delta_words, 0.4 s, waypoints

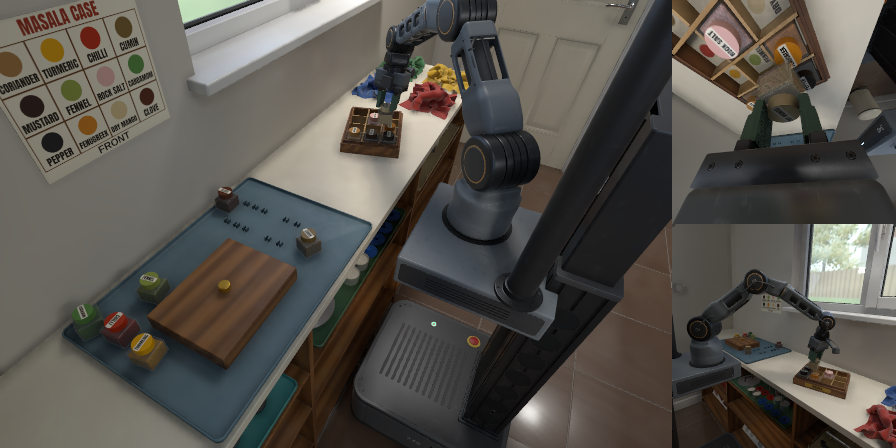R 172 563 1141, -12 97 -20, 85 0 -52, 35. Base. Camera 703, 1 69 72, 100 -2 0

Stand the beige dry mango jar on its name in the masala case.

R right 31 down 11 away 65 cw 1 close 9 B500500500
